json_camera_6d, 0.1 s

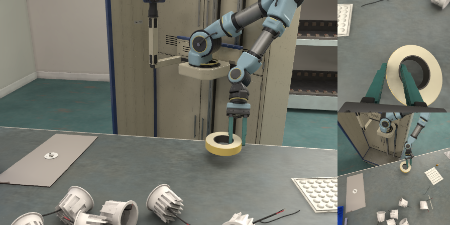R 240 103 1232, -9 96 -27, -99 -6 12, 33. Camera 1370, 0 -93 -37
{"arm": {"position": [0.240, 0.103, 1.232], "rotation": [-0.104, -0.281, -0.954, -0.991, -0.056, 0.124], "gripper": 0.033}}

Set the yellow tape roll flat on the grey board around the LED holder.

{"arm": {"position": [0.237, 0.103, 1.232], "rotation": [-0.104, -0.281, -0.954, -0.990, -0.058, 0.125], "gripper": 0.030}}
